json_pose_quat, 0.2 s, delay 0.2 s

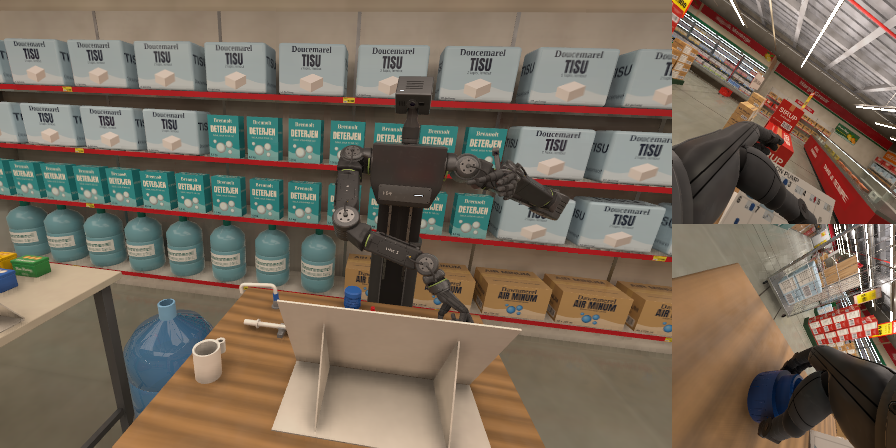R 504 166 26, 42 -7 -91, 16 99 0, 58, tips 13 4 105, 20 73 105, 5 76 105, -8 34 56, -18 33 50. L 473 184 450, 51 -84 -17, -86 -49 -13, 81, tips 13 10 103, 18 -89 104, 3 -89 105, -11 -90 102, -24 -88 86. Base. Camera 1315 -46 574, -94 -16 -30, -19 98 5
{"right": {"position": [0.504, 0.166, 0.026], "rotation": [0.215, 0.078, 0.973, -0.017], "gripper": 0.058, "thumb": [0.013, 0.004, 0.105], "index": [0.020, 0.073, 0.105], "middle": [0.005, 0.076, 0.105], "ring": [-0.008, 0.034, 0.056], "little": [-0.018, 0.033, 0.050]}, "left": {"position": [0.473, 0.184, 0.450], "rotation": [0.279, 0.640, -0.419, 0.581], "gripper": 0.081, "thumb": [0.013, 0.010, 0.103], "index": [0.018, -0.089, 0.104], "middle": [0.003, -0.089, 0.105], "ring": [-0.011, -0.090, 0.102], "little": [-0.024, -0.088, 0.086]}, "base": [0.000, 0.000, 0.000]}

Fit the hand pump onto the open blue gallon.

{"right": {"position": [0.504, 0.165, 0.023], "rotation": [0.216, 0.078, 0.973, -0.018], "gripper": 0.054, "thumb": [0.012, 0.006, 0.104], "index": [0.021, 0.072, 0.105], "middle": [0.005, 0.070, 0.105], "ring": [-0.008, 0.034, 0.055], "little": [-0.018, 0.032, 0.051]}, "left": {"rotation": [0.279, 0.640, -0.419, 0.580]}}
